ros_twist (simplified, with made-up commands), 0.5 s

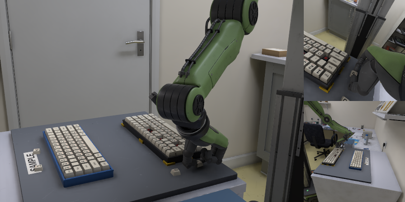R 391 -150 16, -11 -24 -97, -94 35 2, 5, tips 18 31 106, 18 58 108, 7 44 70, -10 41 62. Base. Camera 995 185 364, -76 -59 -28, -62 78 1

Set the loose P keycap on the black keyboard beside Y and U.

twist: {linear: {x: -0.001, y: 0.000, z: 0.018}, angular: {x: -0.01, y: 0.06, z: 0.00}}
gripper: {position: 0.003}
thumb: {thumb_x: 0.000, thumb_y: 0.000, thumb_z: 0.000}
index: {index_x: 0.000, index_y: 0.000, index_z: 0.000}
middle: {middle_x: 0.000, middle_y: 0.000, middle_z: -0.002}
ring: {ring_x: 0.000, ring_y: 0.002, ring_z: -0.002}
cmd_vel: {linear: {x: 0.000, y: 0.000}, angular: {z: 0.000}}
